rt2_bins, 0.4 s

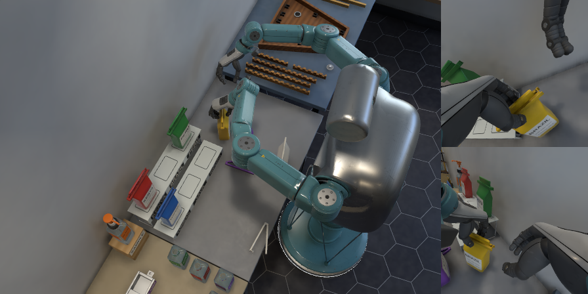R 599 -173 211, -21 40 -89, 88 47 0, 28, tips 15 25 124, 21 68 125, 5 68 125. L 571 -43 156, 0 0 -100, -89 -45 0, 25, tips 15 -27 124, 21 -67 125, 4 -67 125. Base. Camera 87 726 1641, 25 -38 -89, -89 -45 -6

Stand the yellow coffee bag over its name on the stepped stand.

0 128 128 128 128 128 128 180 128 128 128 128 128 128 128 128 128 128 128 128 128 128 128 231 128 123 128 128 133 128 128 132 128 128 128 128
